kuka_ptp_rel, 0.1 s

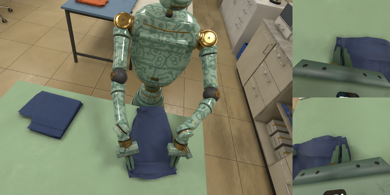R joints 57 -4 -37 28 54 -40 1, 685 -36 828, 56 39 -74, 39 -90 -18, 6. L joints 54 21 -59 63 56 -73 70, 627 183 827, 43 -2 -90, 17 -98 10, 7. Torso joints 375. Base. Camera 1041 -38 1756, -68 1 -74, -14 98 14

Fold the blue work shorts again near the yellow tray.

R: PTP_REL {A1 -0.10, A2 0.06, A3 0.12, A4 -0.02, A5 0.27, A6 0.18, A7 -0.40}
R: GRIP(9.3)
L: PTP_REL {A1 -0.01, A2 0.03, A3 0.00, A4 0.07, A5 0.00, A6 -0.03, A7 0.04}
L: GRIP(8.6)
